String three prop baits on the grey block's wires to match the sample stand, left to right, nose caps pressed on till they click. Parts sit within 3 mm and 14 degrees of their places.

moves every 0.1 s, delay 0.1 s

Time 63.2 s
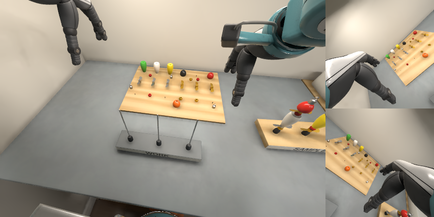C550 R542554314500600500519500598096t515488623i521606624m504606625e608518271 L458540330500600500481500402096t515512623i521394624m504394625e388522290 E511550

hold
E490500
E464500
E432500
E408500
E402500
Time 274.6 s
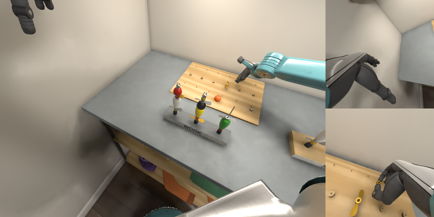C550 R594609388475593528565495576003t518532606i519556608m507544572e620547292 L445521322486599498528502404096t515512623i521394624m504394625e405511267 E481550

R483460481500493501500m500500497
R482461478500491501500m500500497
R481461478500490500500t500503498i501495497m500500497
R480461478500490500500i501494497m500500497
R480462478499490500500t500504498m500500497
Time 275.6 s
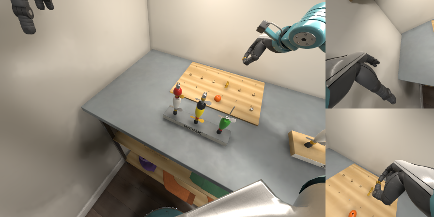C550 R577572368468592521543494590002t518533607i518556609m507545563e628537279 L445521322486599498528502404096t515512623i521394624m504394625e405511267 E481550

R498496498499499500500m500499502
Rm500499503
hold
hold
B496502500
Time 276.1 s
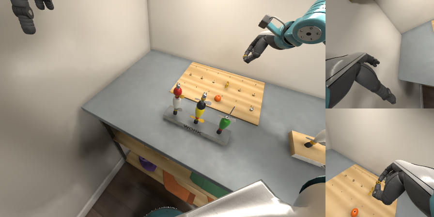C550 R576570367468593520542495590002t518533607i519556609m507544566e628537279 L445521322486599498528502404096t515512623i521394624m504394625e405511267 E481550

B484505500
B469510500
B458514500
B452516500
B454516500
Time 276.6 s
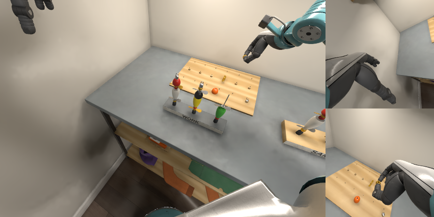C550 R576570367468593520542495590002t518533607i519556609m507544566e628537282 L445521322486599498528502404096t515512623i521394624m504394625e405511270 E481550

B463513500
B477508500
hold
hold
hold
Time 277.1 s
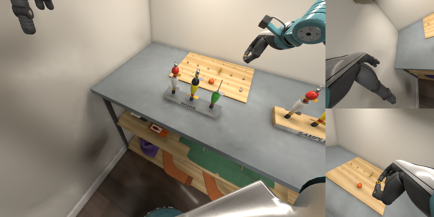C550 R576569367468592520542495590002t518533607i519556609m507544566e628537280 L445521322486599499528503404096t515512623i521394624m504394625e405511268 E481550

hold
hold
hold
hold
R494500492500499500500
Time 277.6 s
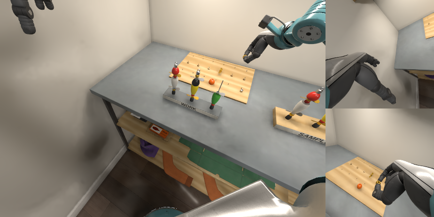C550 R576570367468593520542495590002t518533607i519556609m507544566e628537279 L445521322486599498528502404096t515512623i521394624m504394625e405511267 E481550

R486499482500497500500
R478500473500492500500
R473501467500487500500
R469502463500484500500
R469503462500484500500i501495497
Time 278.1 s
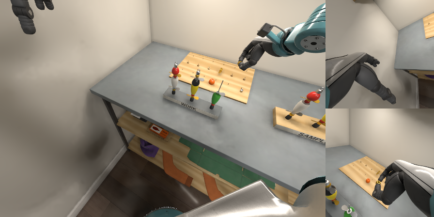C550 R566570355466593516530494595002t518533607i519556609m507544566e630536275 L445521322486599498528502404096t515512623i521394624m504394625e405511267 E481550

R472506468499489500500t499502498
R478509478499495500500t499503498i501494497m500501499
R488510491t500502498i501495497m500501498
R497510501t500501499m500500499
R501508504m500500501
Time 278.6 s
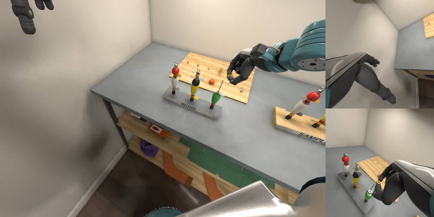C550 R555573343464593511517495598002t518533607i519556609m507545565e630535273 L445521322486599498528502404096t515512623i521394624m504394625e405511267 E481550

R501504504
Ri500496498
hold
hold
hold
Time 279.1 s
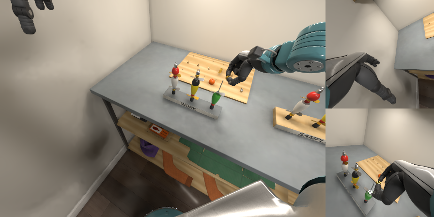C550 R555575344464593511517495598003t518533607i518556608m507545566e630536274 L445521322486599498528502404096t515512623i521394624m504394625e405511267 E481550

hold
R500500501
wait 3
R497500501
R494499502
R494501503
R495502503
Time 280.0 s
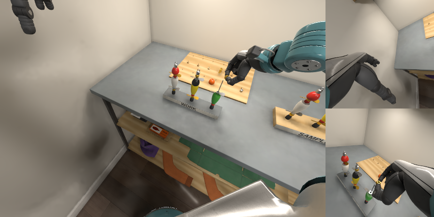C550 R554575345464593511517495598003t518533607i518556608m507545566e630536276 L445521322486599498528502404096t515512623i521394624m504394625e405511267 E481550

R498504501
R499505500
R500506500
R500507500
R500510500
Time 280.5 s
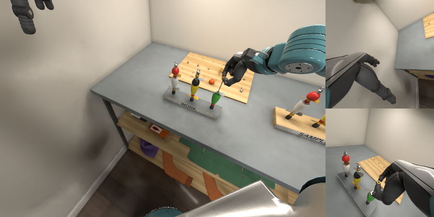C550 R553577345464593511517495598003t518533607i518556608m507545566e629537277 L445521322486599498528502404096t515512623i521394624m504394625e405511267 E481550

R500515501m500499501
R500523501
R500528501
R500524500
R500516500
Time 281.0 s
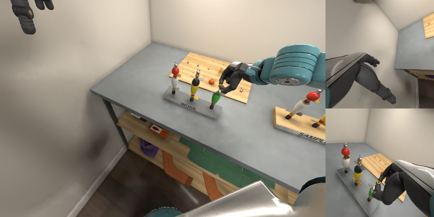C550 R553587345464593511517495598002t518532607i518556608m507544567e629538278 L445521322486599498528502404096t515512623i521394624m504394625e405511267 E481550

R500508500
hold
hold
hold
Rt500501499i501498499
R500501501t500500499i500499500
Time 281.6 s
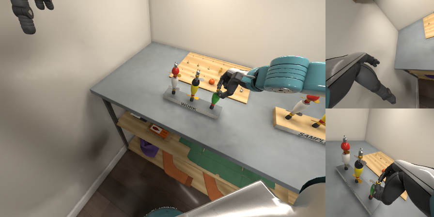C550 R553591345464593511517495598002t518532607i518556608m507544567e629538278 L445521322486599498528502404096t515512623i521394624m504394625e405511267 E481550

Rt500499500i500501500
R501500500t500498500i500502500
R506497499t500497501i500503500
R512494500t500497501i499503500
R521492504t499493500i498510499m500500503
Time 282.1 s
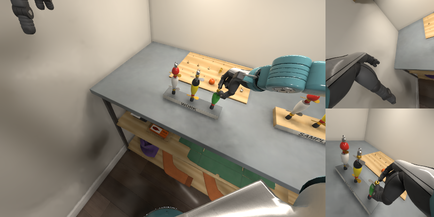C550 R554590345464593511517495598007t518529607i519559609m507544567e629538277 L445521322486599498528502404096t515512623i521394624m504394625e405511267 E481550

R527494512500499500500t498489499i498514499m500500505
R522504527500496500500t497485504i498517500m500500505
R512516541499492500500t498490504i498513502m500500504
R505522547499487500500t499495501i499507502
R502523546499483500500
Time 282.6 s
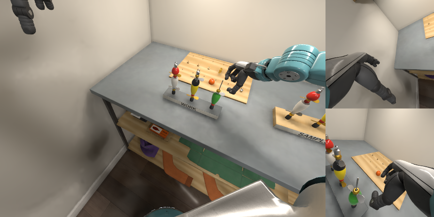C550 R564593358463593507509496600032t515514611i516579609m507543573e630537276 L445521322486599498528502404096t515512623i521394624m504394625e405511267 E481550

R500524545500482500500t500500498
R499525543500484500500e479519535
R500525537500489500500e479515531
R500523530
R500519519
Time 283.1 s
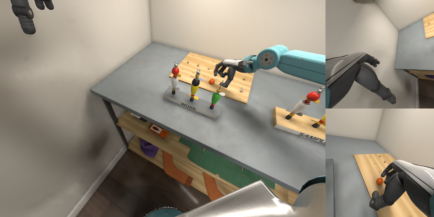C550 R564605379462592496483498599033t515514609i515580610m507543574e620546293 L445521322486599498528502404096t515512623i521394624m504394625e405511267 E481550

R500513510
R500507505
R499504503
hold
hold
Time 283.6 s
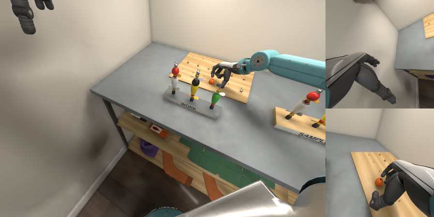C550 R563611383462593496483497598033t515514609i515580610m507543574e616550298 L445521322486599498528502404096t515512623i521394624m504394625e405511267 E481550

R501500500500499500500
hold
R500500500
hold
hold
R499507509t501505498i501495498
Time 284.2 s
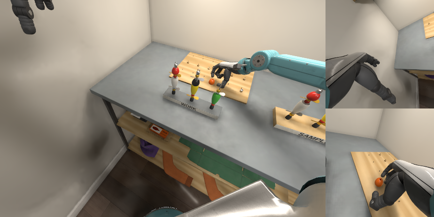C550 R564611384462593496482497598033t515514609i515580610m507543574e616550298 L445521322486599498528502404096t515512623i521394624m504394625e405511267 E481550

R499514517
R499519517t501505498
R500518511t500504499i500497499
R500512505t501504500i501495500
R500507502i501495500
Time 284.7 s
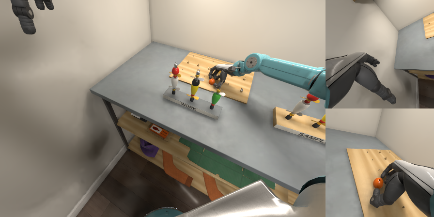C550 R563618390462593495482497598023t516520606i516574608m507543574e610555302 L445521322486599498528502404096t515512623i521394624m504394625e405511267 E481550

R500503501t501502500i501495500
Rt500502500i500495500
Ri500495500
Rt500505500i501495500
R500498500i501495500
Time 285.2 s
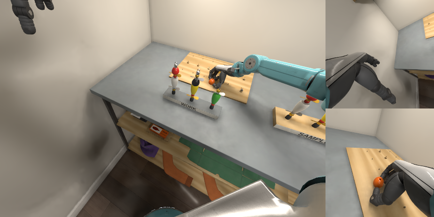C550 R563619390462593496482497598018t517522607i517566608m507543574e609556303 L445521322486599498528502404096t515512623i521394624m504394625e405511267 E481550

R500493500t500505500i501495500
R500485499t500501499i500498499
R499477495500501500500t500502499i500497498m500500498
R498469487500502500500i500498498m500500497
R496463480500503500500t500501499m500500497
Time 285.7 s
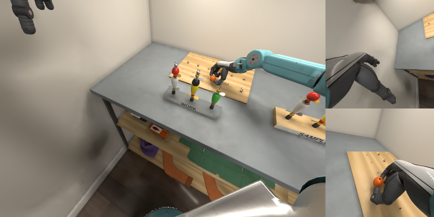C550 R563611389463593496483497599014t517524607i518564608m507544573e611553302 L445521322486599498528502404096t515512623i521394624m504394625e405511267 E481550

R495460471500506500500t500501499i501497498m500500497
R493460464500509500500t500502499i501496498m500500497
R493461461500511500500m500500497
R492461461499511501500t500503499i501495498m500500497
R492462460499511501500m500500497
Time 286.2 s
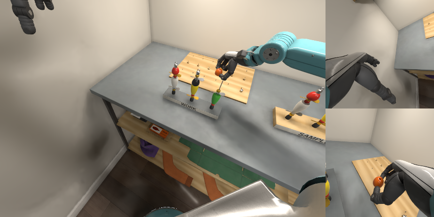C550 R560591372463593502497496600014t518525607i518564608m507544568e622543290 L445521322486599498528502404096t515512623i521394624m504394625e405511267 E481550

R492462460499511500500t500504498i501494498m500500497
R492464458499510500500
R492469459499508500500m500501498
R493482465499505500500
R495495474
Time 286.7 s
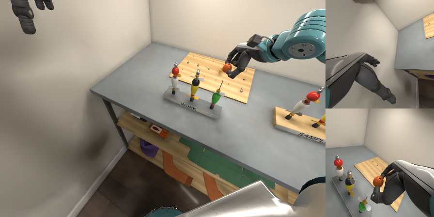C550 R556573351464593509515496599013t518526607i518565608m507544564e628537279 L445521322486599498528502404096t515512623i521394624m504394625e405511267 E481550

R497504487
R499509499t499501499i500496498
R500508504t499499499i500497499
R500505503m500500502
R500502501
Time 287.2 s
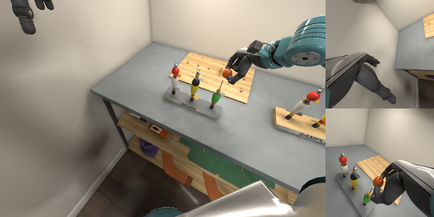C550 R556575347464593508516497599014t517525607i517565608m507545563e629536276 L445521322486599498528502404096t515512623i521394624m504394625e405511267 E481550

Rm500500503
hold
hold
R498500498500501501500
R495501495500501502500
R494502494500500502500
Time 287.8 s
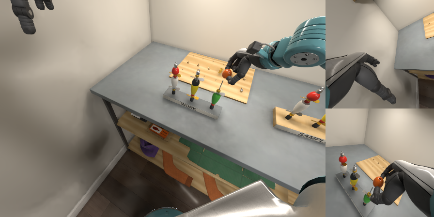C550 R555575347463593509516497599015t517524606i518564608m507545567e629536276 L445521322486599498528502404096t515512623i521394624m504394625e405511267 E481550

R495503495500500502500
R497504497
R499505499
R500506499
R500507500
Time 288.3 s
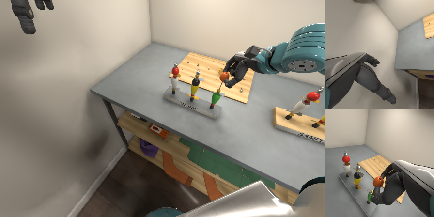C550 R553577345461592509517498599015t517524606i518564608m507545567e629536276 L445521322486599498528502404096t515512623i521394624m504394625e405511267 E481550

R500509500
R500511500
R500517500
R500522500
R500518500
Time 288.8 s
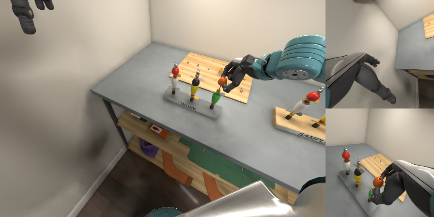C550 R553583345461592509517498599015t517524606i518564608m507545567e629537276 L445521322486599498528502404096t515512623i521394624m504394625e405511267 E481550

R500512500
R500506500
hold
hold
hold
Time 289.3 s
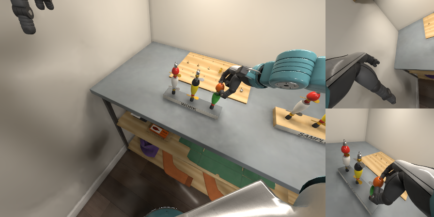C550 R553588345461592509517498599015t517524606i518564608m507545567e629537276 L445521322486599498528502404096t515512623i521394624m504394625e405511267 E481550

R500501500i500499500
Rt500499500i500501500
R501500500t500498500i500502500
R506498499t500497500i500502500
R512493499t500497500i500503500
R520487501500502500500t499498500i499505500m500499502e506497483
R526482506500505500500t499501500m500499505
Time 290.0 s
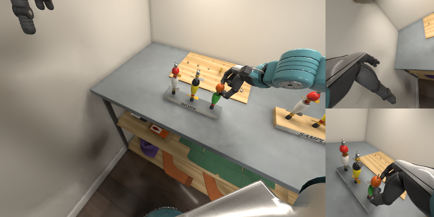C550 R556587345461592509517498599019t517521606i517567608m507545567e630536274 L445521322486599498528502404096t515512623i521394624m504394625e405511267 E481550

R527480516500511500500m500500505
R524480526500516499500t500502500m500500505
R517484534500519499500
R512489538500519499500
R508495540500519499500
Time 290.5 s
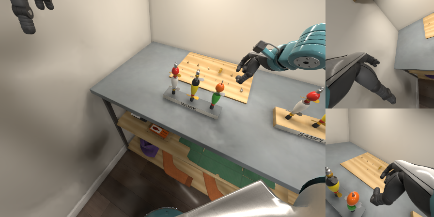C550 R568578355464592517537498593020t517522606i517571608m507544573e630536274 L445521322486599498528502404096t515512623i521394624m504394625e405511267 E481550

R506501542500520499500
R504509541500520499500
R502515540501519499500
R500519538501519499500
R498523537501520499500
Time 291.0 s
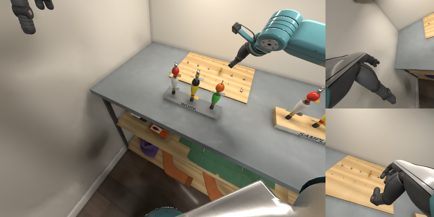C550 R571580376473592527567498575019t517523606i517571608m507544574e620542293 L445521322486599498528502404096t515512623i521394624m504394625e405511267 E481550

R497525536501520498500e466512534
R497526536500519498500
R497525536501519499500
R497526536501519499500
R498527537501518499500
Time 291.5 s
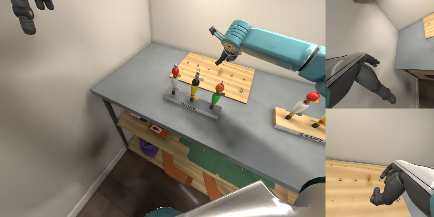C550 R570592396485593535588497547019t517523606i517571608m507544574e602549311 L445521322486599498528502404096t515512623i521394624m504394625e405511267 E481550

R501528535500516498500
R505529528500511499500
R509527520501505499500
R510520511
R509513505
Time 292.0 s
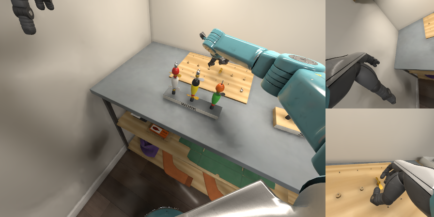C550 R571605411495593536597496525019t517523606i517571608m507544574e578555320 L445521322486599498528502404096t515512623i521394624m504394625e405511267 E481550

R506508502
R503505500
R501502500
hold
hold
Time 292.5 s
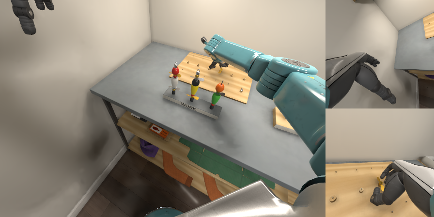C550 R575610413495593537597495525019t517523606i517571608m507544574e577557320 L445521322486599498528502404096t515512623i521394624m504394625e405511267 E481550

hold
R508506500t501505500i501494500
R516511499
R517515499i501494500
R512515499t500502500i501494500
R505511500i501494500
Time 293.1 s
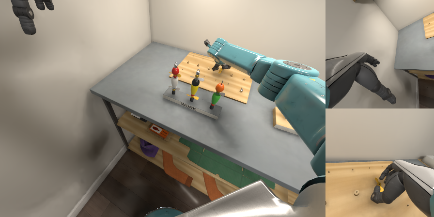C550 R580614413495593537597495525012t517527606i518565608m507544574e579558319 L445521322486599498528502404096t515512623i521394624m504394625e405511267 E481550

R501506500t500502500i500494500
Rt500503500i500494500
Rt500504500i500494500
Rt500504500i500500499
Rt500502500i500500499
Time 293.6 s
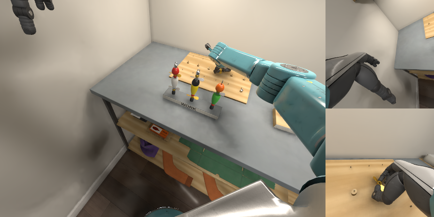C550 R581617413495593537597495525004t517531607i518556609m507544574e578560319 L445521322486599498528502404096t515512623i521394624m504394625e405511267 E481550

R500496500t501501499i501497498
R501492500t500502498i501493498m500500497
R500485498t500504497i501493497e510490500
R498479495m500500497
R496473487500497500500t500505498i501493497m500500497
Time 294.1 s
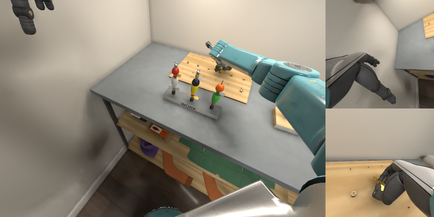C550 R581614412495593537597495525001t518533606i519555608m507544572e580558319 L445521322486599498528502404096t515512623i521394624m504394625e405511267 E481550

R493472479500493500500m500500497
R492476475500487500500m500500497
R492482475499483500500
R492486475499481500500m500500497
R492486475500481501500
